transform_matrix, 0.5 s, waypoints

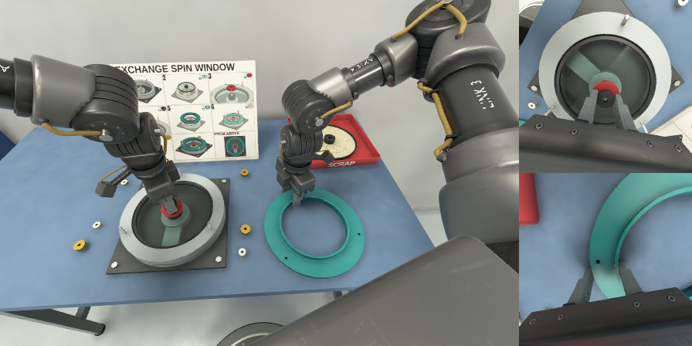R 433 -258 13, 0 0 -100, -100 -10 0, 44. L 486 56 81, 0 1 -100, 98 18 0, 29. Base. Camera 123 -31 527, 62 -26 -74, -39 -92 0
right matrix: 0.097 -0.995 0.000 0.433 -0.995 -0.097 -0.001 -0.258 0.001 0.001 -1.000 0.013; gripper: 0.044
left matrix: -0.179 0.984 0.003 0.486 0.984 0.179 0.006 0.056 0.006 0.004 -1.000 0.081; gripper: 0.029
base: 0.000 0.000 0.000

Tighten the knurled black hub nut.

right matrix: 0.094 -0.996 -0.001 0.433 -0.996 -0.094 0.000 -0.257 0.000 0.001 -1.000 0.014; gripper: 0.035
left matrix: 0.825 0.566 -0.006 0.486 0.566 -0.825 -0.001 0.055 -0.006 -0.003 -1.000 0.080; gripper: 0.000
